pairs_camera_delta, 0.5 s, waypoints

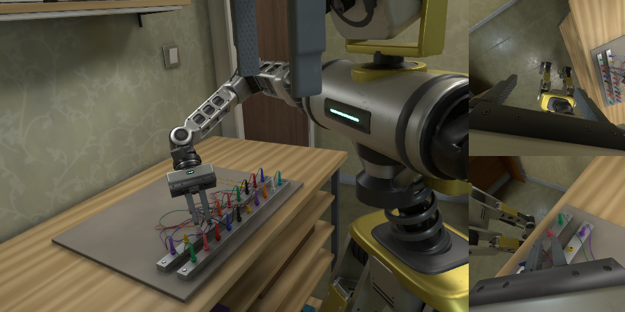R -75 141 827, 28 86 -43, -96 23 -18, 17. L 31 -72 302, 9 93 36, -29 -32 90, 110. Base. Camera 1312, -10 -93 -36

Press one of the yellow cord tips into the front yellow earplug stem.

R: position x=+27 y=-53 z=+97 rotation rx=+20.8 ry=+36.2 rz=-25.3 | L: position x=+0 y=+0 z=+0
